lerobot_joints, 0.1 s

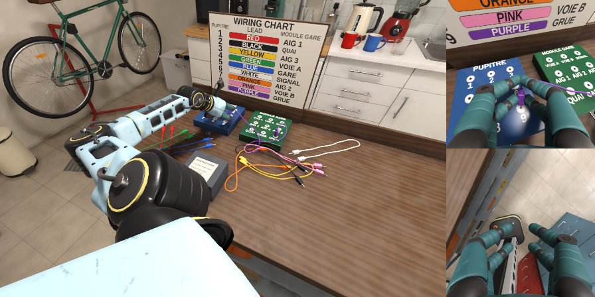R joints 116 72 -100 119 -76 99 -29, 396 -285 195, 0 0 -100, -23 -97 0, 25, tips 19 -20 131, 19 20 131, -19 20 131, -19 -20 131. L joints 124 126 -121 93 -102 36 -98, 385 704 79, 74 30 -60, 38 -93 0, 0, tips 18 4 129, 19 -6 130, -19 -10 131, -19 12 131. Torso joints 677. Base. Head 66 44. Camera 85 76 531, 29 66 -69, 92 -40 0
{"right_j1.pos": 116.1, "right_j2.pos": 71.8, "right_j3.pos": -99.8, "right_j4.pos": 118.9, "right_j5.pos": -75.6, "right_j6.pos": 99.2, "right_j7.pos": -29.2, "right_grip.pos": 22, "right_thumb_x.pos": 18.5, "right_thumb_y.pos": -20.4, "right_thumb_z.pos": 130.9, "right_index_x.pos": 18.6, "right_index_y.pos": 20.3, "right_index_z.pos": 130.7, "right_middle_x.pos": -18.6, "right_middle_y.pos": 20.4, "right_middle_z.pos": 130.9, "right_ring_x.pos": -18.6, "right_ring_y.pos": -20.4, "right_ring_z.pos": 130.9, "left_j1.pos": 123.6, "left_j2.pos": 125.6, "left_j3.pos": -120.5, "left_j4.pos": 93.0, "left_j5.pos": -102.2, "left_j6.pos": 35.8, "left_j7.pos": -98.5, "left_grip.pos": 0, "left_thumb_x.pos": 18.3, "left_thumb_y.pos": 4.1, "left_thumb_z.pos": 129.5, "left_index_x.pos": 18.6, "left_index_y.pos": -6.0, "left_index_z.pos": 130.0, "left_middle_x.pos": -18.6, "left_middle_y.pos": -10.0, "left_middle_z.pos": 130.5, "left_ring_x.pos": -18.6, "left_ring_y.pos": 12.2, "left_ring_z.pos": 130.7, "t1.pos": 676.6, "forward.pos": 0.0, "left.pos": 0.0, "turn_left.pos": 0.0, "pan.pos": 66.2, "tilt.pos": 43.5}

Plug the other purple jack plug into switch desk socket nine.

{"right_j1.pos": 116.1, "right_j2.pos": 71.8, "right_j3.pos": -99.8, "right_j4.pos": 119.0, "right_j5.pos": -75.6, "right_j6.pos": 99.2, "right_j7.pos": -29.2, "right_grip.pos": 22, "right_thumb_x.pos": 18.5, "right_thumb_y.pos": -20.9, "right_thumb_z.pos": 130.7, "right_index_x.pos": 18.6, "right_index_y.pos": 21.0, "right_index_z.pos": 130.5, "right_middle_x.pos": -18.6, "right_middle_y.pos": 20.8, "right_middle_z.pos": 130.8, "right_ring_x.pos": -18.6, "right_ring_y.pos": -20.9, "right_ring_z.pos": 130.8, "left_j1.pos": 123.5, "left_j2.pos": 126.0, "left_j3.pos": -120.2, "left_j4.pos": 93.4, "left_j5.pos": -102.1, "left_j6.pos": 36.1, "left_j7.pos": -98.6, "left_grip.pos": 0, "left_thumb_x.pos": 18.3, "left_thumb_y.pos": -18.1, "left_thumb_z.pos": 115.1, "left_index_x.pos": 18.6, "left_index_y.pos": 28.3, "left_index_z.pos": 104.5, "left_middle_x.pos": -18.6, "left_middle_y.pos": 24.4, "left_middle_z.pos": 106.8, "left_ring_x.pos": -18.6, "left_ring_y.pos": -23.1, "left_ring_z.pos": 107.1, "t1.pos": 676.5, "forward.pos": -0.1, "left.pos": 0.0, "turn_left.pos": 0.0, "pan.pos": 66.1, "tilt.pos": 43.5}
